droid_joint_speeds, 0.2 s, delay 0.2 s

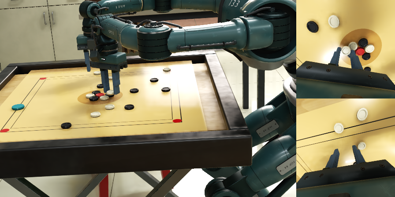R joints 91 30 -90 66 -89 91 -53, 583 -202 44, 1 1 -100, -100 0 -1, 42. L joints 90 14 -90 77 90 -91 119, 508 24 32, 0 0 -100, 82 -57 0, 30. Torso joints 162. Base. Camera 330 1510 527, 4 -94 -34, -100 -2 -7

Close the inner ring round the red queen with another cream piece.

[-0.05, 0.15, -0.01, -0.12, -0.02, -0.06, -0.26, 0.62, -0.02, -0.43, -0.04, -0.54, -0.02, 0.06, -0.01, 0.74, -0.005, 0.000, 0.000, 0.00]
